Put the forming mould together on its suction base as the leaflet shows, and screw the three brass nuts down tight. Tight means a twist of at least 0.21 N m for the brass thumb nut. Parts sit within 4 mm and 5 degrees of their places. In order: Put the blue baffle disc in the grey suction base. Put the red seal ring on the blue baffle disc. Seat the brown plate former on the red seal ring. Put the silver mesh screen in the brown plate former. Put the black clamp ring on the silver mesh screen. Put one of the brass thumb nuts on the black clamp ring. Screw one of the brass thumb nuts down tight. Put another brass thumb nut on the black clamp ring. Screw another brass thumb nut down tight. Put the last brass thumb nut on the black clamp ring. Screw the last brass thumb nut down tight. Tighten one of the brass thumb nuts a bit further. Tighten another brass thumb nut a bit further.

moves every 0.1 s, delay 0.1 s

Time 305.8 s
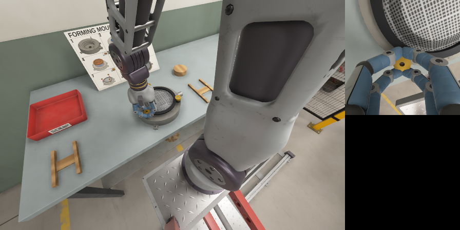C555 R471604324500600500600500505000t519495644i518505644m482504645r482495644e515467285

R499500502500537500500
R499500502500522500500
hold
hold
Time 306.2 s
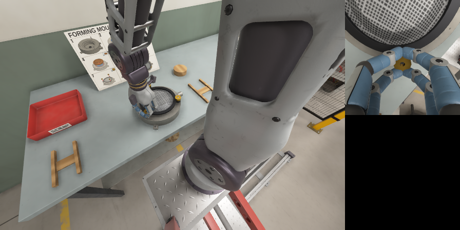C555 R471604324500600500588500453000t519495644i518505644m482504645r482495644e515467285

hold
R499501501501493500500t499505498i500491496m500490495r500509496
R499501502501483500500t499496500i500501499m500501498r500499499
R499500502500469500500t499486502i500512501m500513501r500487502
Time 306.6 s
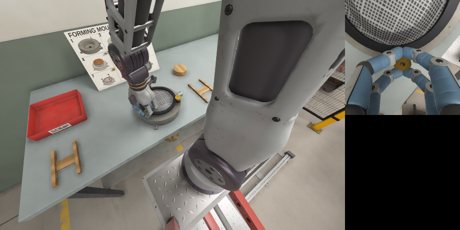C555 R471604324500600500589500455000t519496644i518506645m482504645r482495644e515467285

R499500502500457500500t499483502i500516502m500517502r500484502
R500500501500451500500t500483502i500516502m500518503r500483503
R500499501500450500500t500492501m500515502r500490501
R500499500500450500500t500498501i500503501m500506501r500497501
